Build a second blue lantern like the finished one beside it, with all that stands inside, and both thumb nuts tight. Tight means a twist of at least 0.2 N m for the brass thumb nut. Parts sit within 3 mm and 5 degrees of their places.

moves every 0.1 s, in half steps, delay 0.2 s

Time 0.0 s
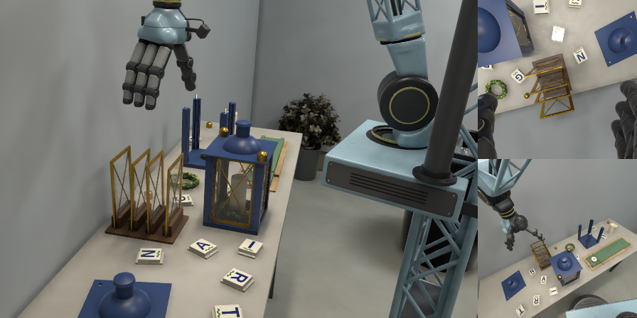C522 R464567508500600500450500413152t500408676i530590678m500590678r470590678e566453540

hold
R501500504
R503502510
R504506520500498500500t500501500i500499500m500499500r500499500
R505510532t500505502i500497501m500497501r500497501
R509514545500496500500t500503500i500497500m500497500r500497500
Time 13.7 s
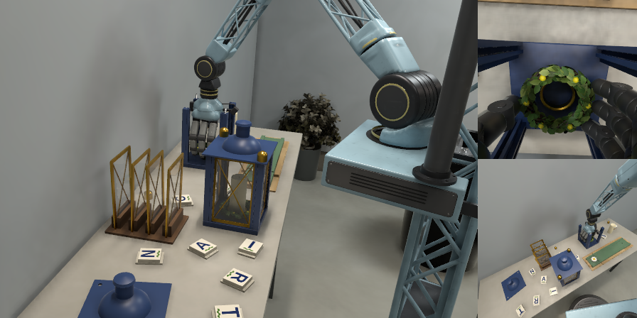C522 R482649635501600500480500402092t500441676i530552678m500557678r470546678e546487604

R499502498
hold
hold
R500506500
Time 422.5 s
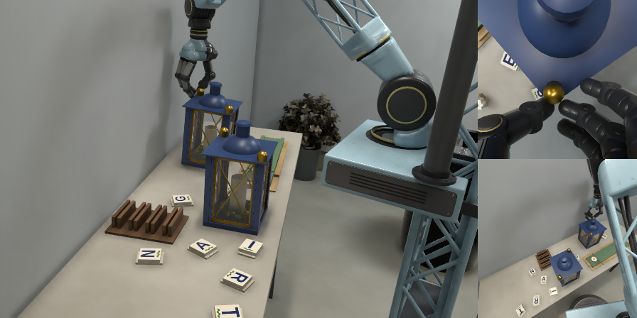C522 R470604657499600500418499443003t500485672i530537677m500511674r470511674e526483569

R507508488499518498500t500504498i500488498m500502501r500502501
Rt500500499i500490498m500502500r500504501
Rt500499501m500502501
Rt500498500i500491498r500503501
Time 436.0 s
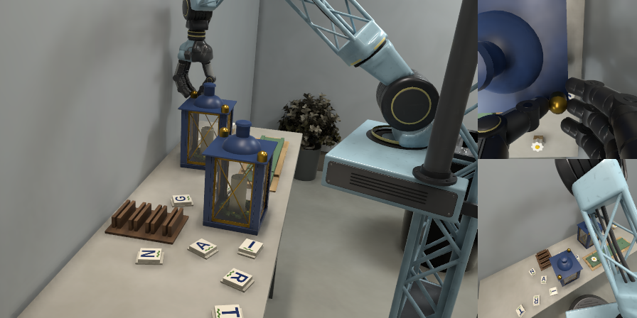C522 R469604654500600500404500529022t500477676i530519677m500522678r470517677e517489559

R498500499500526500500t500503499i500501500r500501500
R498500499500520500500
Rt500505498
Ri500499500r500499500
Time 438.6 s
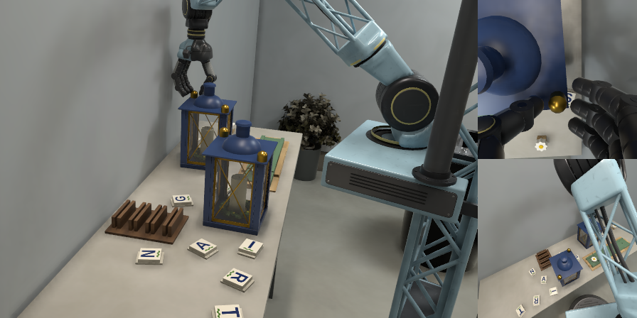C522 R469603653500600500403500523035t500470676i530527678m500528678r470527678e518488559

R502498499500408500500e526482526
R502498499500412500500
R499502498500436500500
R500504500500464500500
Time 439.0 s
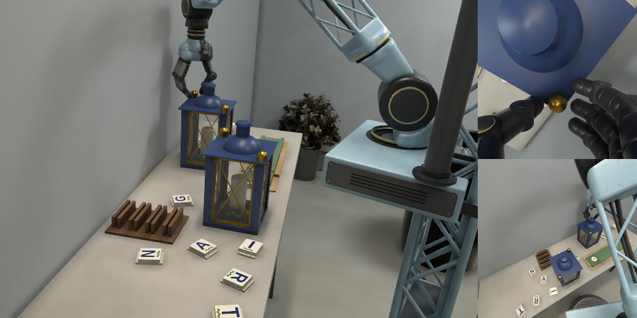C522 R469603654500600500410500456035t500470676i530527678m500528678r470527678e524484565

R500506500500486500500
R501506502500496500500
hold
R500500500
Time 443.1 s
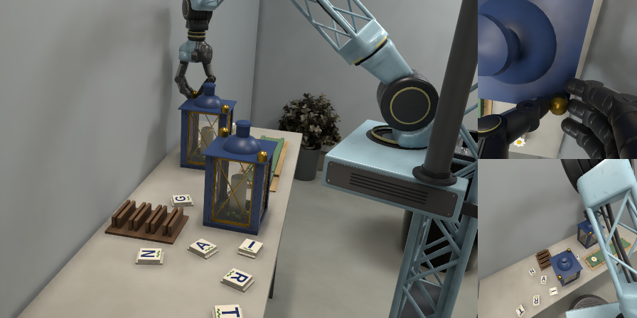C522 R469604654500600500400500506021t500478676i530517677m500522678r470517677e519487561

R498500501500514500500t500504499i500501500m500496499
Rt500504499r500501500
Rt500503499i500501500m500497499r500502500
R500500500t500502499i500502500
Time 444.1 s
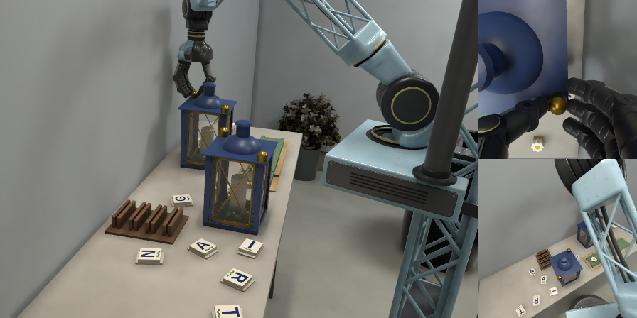C522 R469604654500600500404500529022t500477676i530519677m500522678r470519678e517489559

R498500499500524500500t500504499i500500501m500496499r500500499
R498500499500514500500t500503499i500501500r500501500
Rt500502499
Ri500501500m500497499r500502501
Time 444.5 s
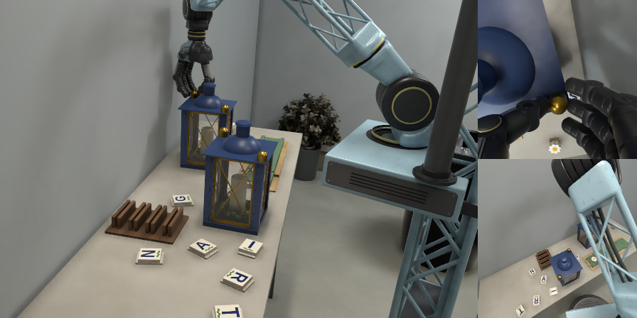C522 R469604654500600500412500548022t500478676i530518677m500522678r470518677e515490558

Rt500502499
Rt500502499m500498499r500501500
Rt500501500m500499500r500499500
Rt500500501m500501500r500499500
Rt500499500r500500499
Ri500501500m500501500r500501500
Rt500499500i500502500m500502500r500502500
Rt500497499i500504500m500504500r500504500
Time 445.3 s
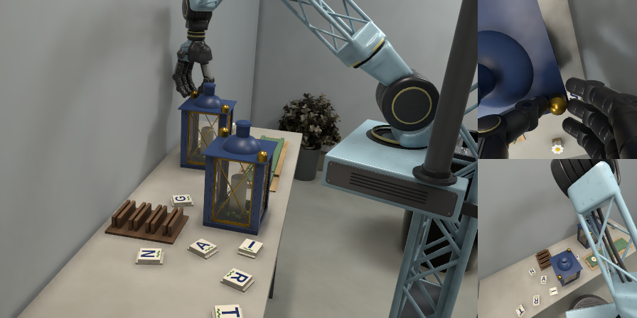C522 R469604654500600500413500550025t500475677i530519678m500523678r470519677e515491557

Rt500494499i500507500m500505500r500507500
Rr500507500
Rt500497500i500505500m500502500r500505501
hold
hold
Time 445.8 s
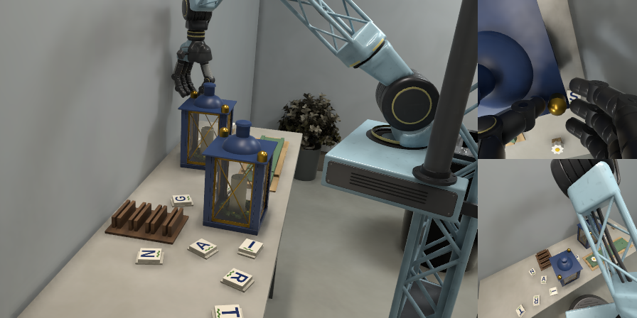C522 R469604653500600500413500550034t500471676i530525678m500528679r470525677e515491557

R501496502500496500500
R501494502500492500500
R500494500500480500500
R500494500500464500500e510492505
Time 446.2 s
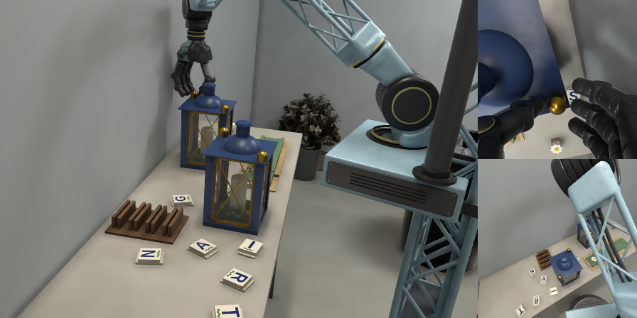C522 R469604654500600500412500548035t500470676i530527678m500528679r470527678e515491557

R500496500500440500500
R499498498500418500500
R502498499500410500500e526478524
R502498499500408500500
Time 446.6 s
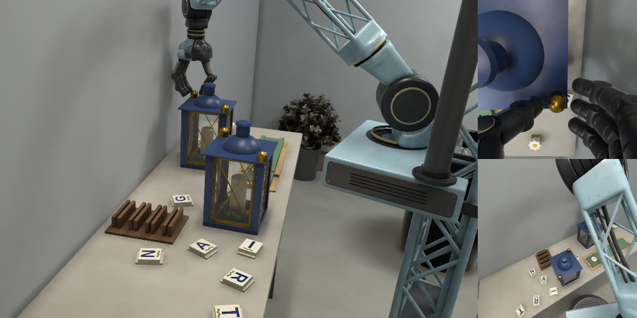C522 R468603654500600500401500515035t500470676i530527678m500528679r470527678e518488559

R500500500500408500500e526482524
R500500500500412500500
R501502502500436500500
R502504499500464500500
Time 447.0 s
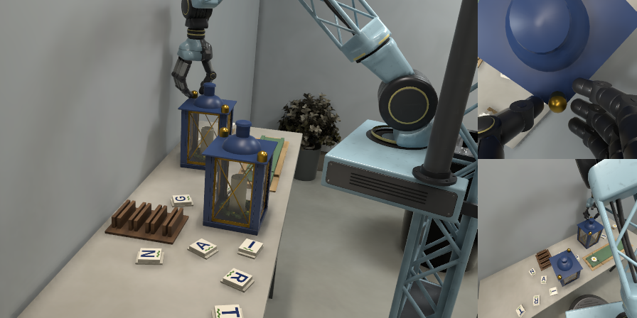C522 R469603654500600500414500449035t500470676i530527678m500528679r470527678e523484565

R499506498500484500500
R500506500
R501504502
hold
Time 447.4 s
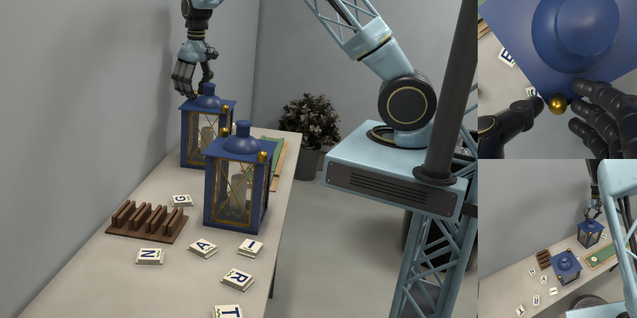C522 R469604653500600500430500429035t500470676i530527678m500528679r470527678e526482568

Rm500499500
hold
Rt500502500i500499500m500497500r500498500
Rt500505500i500496500m500494500r500495500
Rt500505500r500495500
Rt500505500i500496500m500494500r500495500
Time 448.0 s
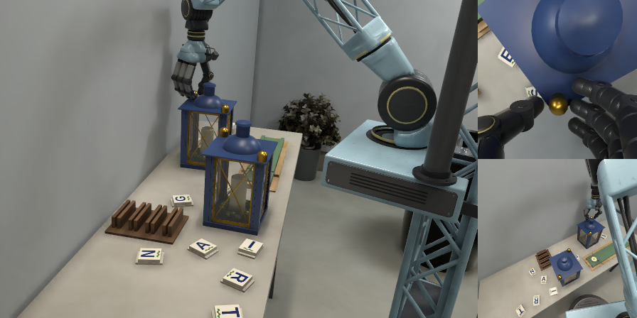C522 R469604654500600500429500429033t500471676i530527678m500527678r470526678e526482568

Rt500505500i500496500m500499499r500496500
Rt500503499i500499500m500497499r500498499
Rt500508497i500497499m500494498r500496498
Rt500510496i500496499m500492498r500495498
R500500500500502500500
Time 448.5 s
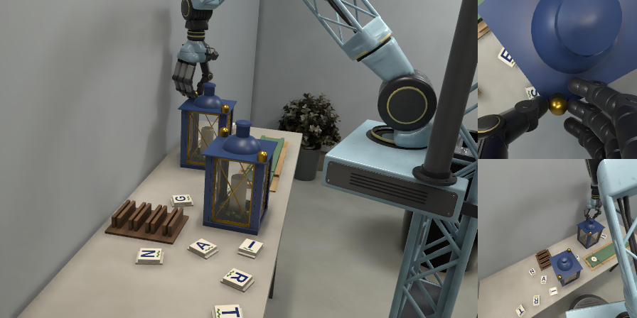C522 R469604654500600500429500429023t500476676i530522678m500523678r470521678e526482568

R500500500500514500500t500509497i500497499m500492498
R499500498500526500500t500508497i500497499m500492498r500497500e488506489
R499498498500530500500t500507498r500498500
R499500498500532500500t500505498i500499500m500493498r500499500
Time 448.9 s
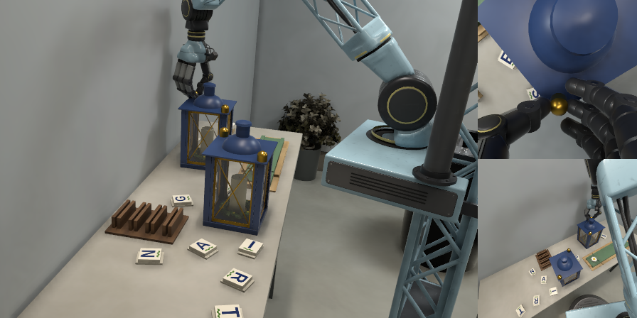C522 R469604654500600500425500434018t500480674i530518677m500521678r470516676e526483568

R499500498500532500500t500504499i500501501r500501501
R499500498500528500500t500503500i500502501m500495499r500502501
R500500500500516500500t500502500
R500500500500506500500t500502500i500502501m500496499r500502501
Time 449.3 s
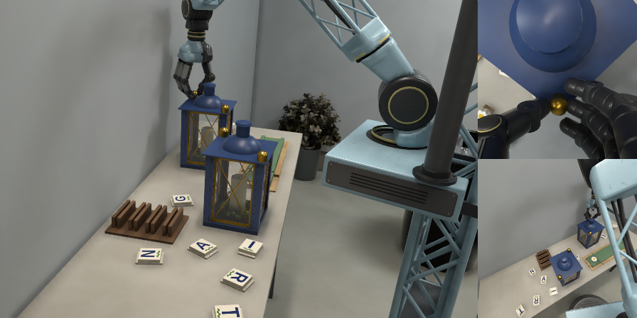C522 R469604654500600500411500453018t500480675i530518677m500521678r470515677e524484565

Rt500501500r500502501
Rt500500499i500502501m500497499
Rt500499500i500502500r500502500
Rm500498499
R500500500500506500500r500502500
R500500500500518500500t500502500r500501500
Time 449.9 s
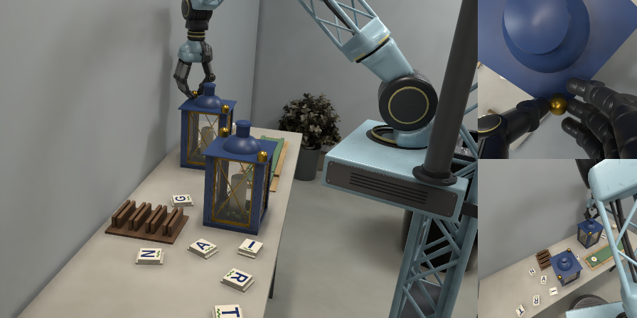C522 R469604654500600500409500458019t500478675i530520678m500521679r470518678e523484565

R500498500500528500500t500504499i500499500m500497499r500499500e488508489
R500498500500532500500m500496499
R500500500500532500500
R500500500500528500500i500499500
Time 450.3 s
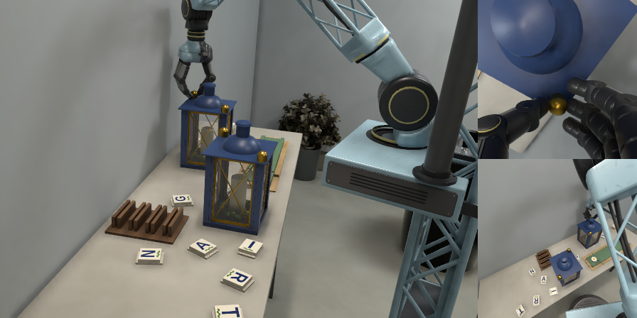C522 R469604654500600500405500469020t500478676i530521678m500521678r470519678e522485564

R500500500500520500500t500503499
R500500500500510500500
Rt500501500m500497500
Ri500501500m500498500r500501500
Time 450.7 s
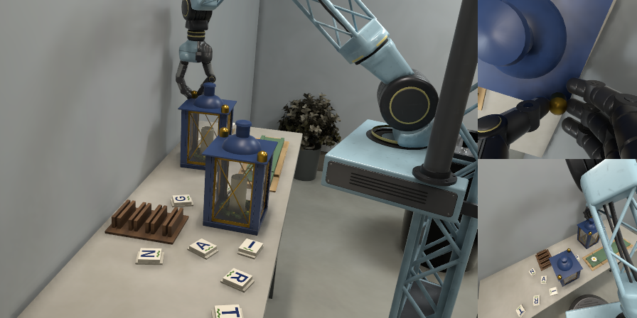C522 R469604654500600500401500489019t500478675i530520678m500520678r470518678e520486562

hold
R502500499t500504499i500499500m500497499r500499500
R502502499t500507497i500498499m500495498r500497499
R502502499t500512495i500495498m500492497r500494498
Rt500511496
Rt500510497i500496499m500491498
Rt500509497
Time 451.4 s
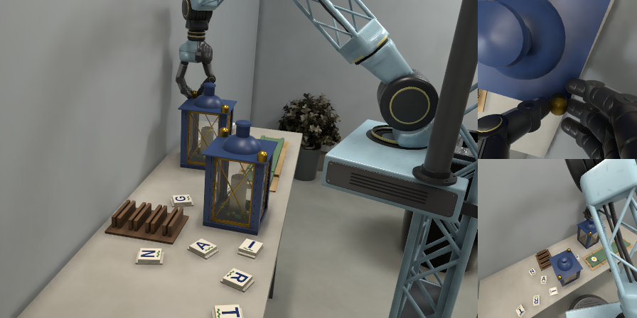C522 R469604654500600500401500490016t500481674i530518677m500520678r470516677e520486562

Rt500511496i500497500m500489497r500497500
R499502498t500513495i500496499m500487496r500496499
hold
Rt500515494i500496499m500485495r500497499
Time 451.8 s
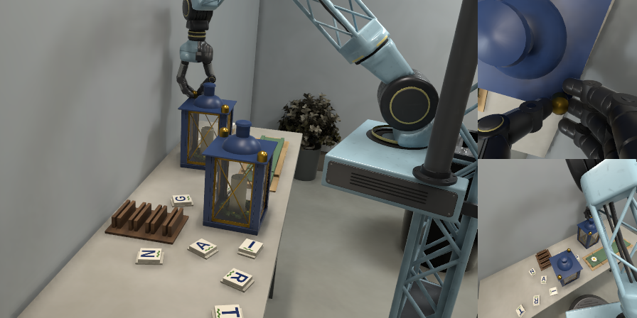C522 R469604654500600500401500490014t500483674i530514676m500520679r470512676e520486562

R498502499t500516493i500496499m500483494r500496498
Rt500517492i500496498m500482493r500496498
Rt500518491i500496498m500481493r500496498
Rt500519491i500496499m500479493r500496499
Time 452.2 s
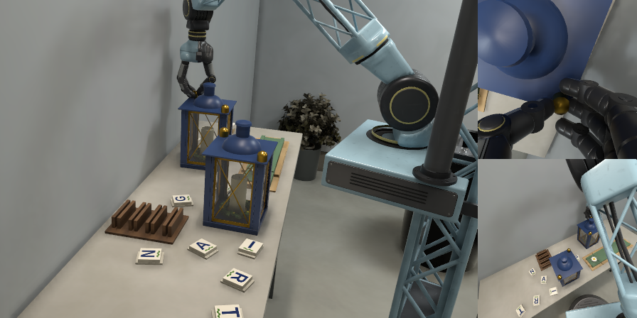C522 R470604654500600500401500490013t500485673i530510675m500521679r470508675e520486562

R498502499500504500500
R499502498500510500500t500518492m500478492
R499504498500514500500m500476491
R499504496500516500500i500499500m500475491r500499500
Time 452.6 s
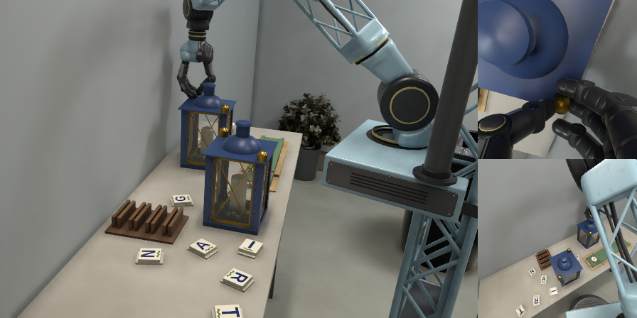C522 R470604654500600500400500491011t500488672i530506673m500522680r470504673e520486562

R499504498500514500500
hold
Rt500515494i500499500m500473490r500499500
hold
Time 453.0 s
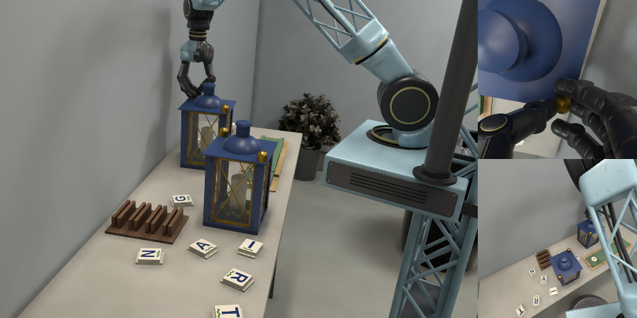C522 R470604654500600500400500501011t500489672i530505673m500524680r470503673e520486561

R498504499
Rm500472489
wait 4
Rt500511495i500501500m500475491r500501500
Rt500507498i500502501m500482495r500502501
R498502501t500502499i500501500m500494498r500501500
Rt500499500m500501500
R498502501
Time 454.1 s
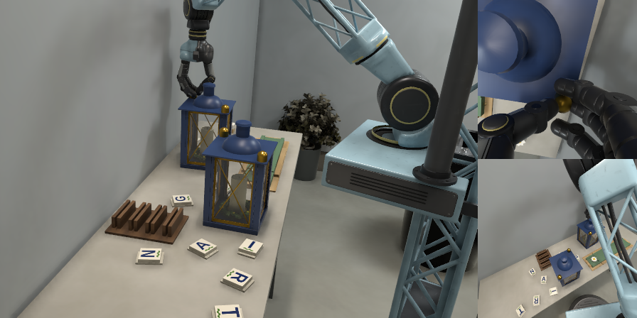C522 R470604654500600500400500502011t500490673i530505674m500524681r470503673e520486561

Rt500499500i500501500r500501500e494504495
Ri500502500m500500499
Rt500497500i500503500m500502499r500503500
Rm500503499
hold
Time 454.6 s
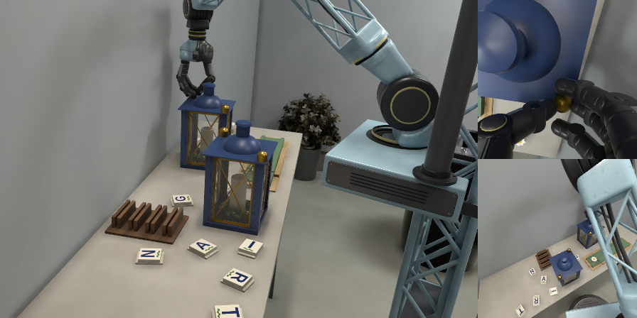C522 R470604654500600500400500502015t500488673i530505673m500526681r470503673e519487561

Rm500501500
Rt500498499i500502500r500502500
R498498501t500493501i500508502m500497499r500509502
Rt500492503i500510504m500495499r500512504
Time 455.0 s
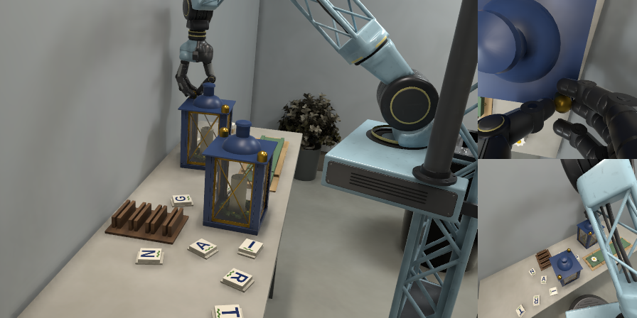C522 R469604654500600500400500502020t500485673i530508673m500529680r470506673e519487561

Ri500510504m500494499r500512504
Rt500494502i500509503m500496499r500510503
R500500500t500496501
Rm500496498r500504501
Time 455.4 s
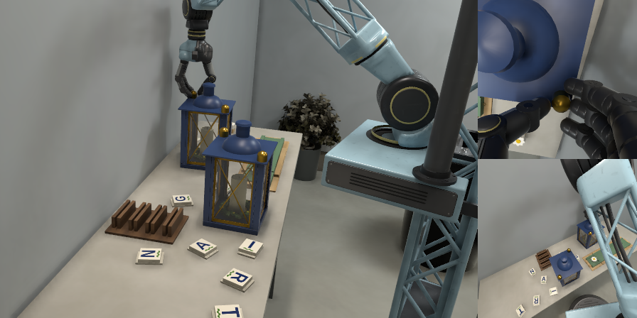C522 R469604654500600500400500502024t500478675i530517677m500526679r470517677e519487561

R500498500t500496500i500505500m500498498r500505500
R500498500m500499498r500504500
R500498500t500497500i500503500r500503500
Ri500502500m500500499r500502500
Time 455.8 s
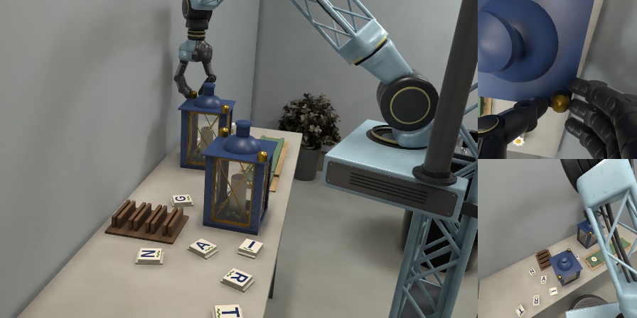C522 R469604654500600500400500502027t500475675i530523678m500525678r470523678e519487561

Rt500496500i500504500m500503499r500504500
Rm500504500
hold
Rm500502501
hold
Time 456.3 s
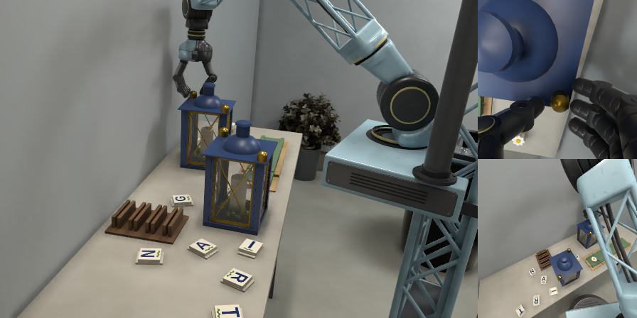C522 R469604654500600500400500502034t500470675i530528678m500528677r470528678e519487561

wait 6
R497500497501486502500m500499500
R496498493499472504500
R498498494499466504500
R500500500499464504500i500499500r500499500
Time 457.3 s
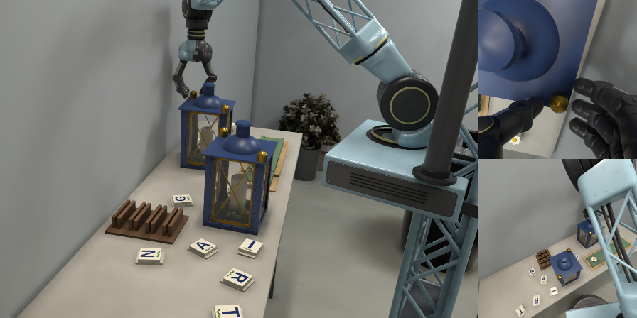C522 R468604653499600500400499495037t500469675i530529678m500529678r470529678e520486561

R498500501499464504500t500502500
R501500502498464507500t500501500e517490516
R502500501498466507500t500502500m500499500
R502502499497472505500t500500501
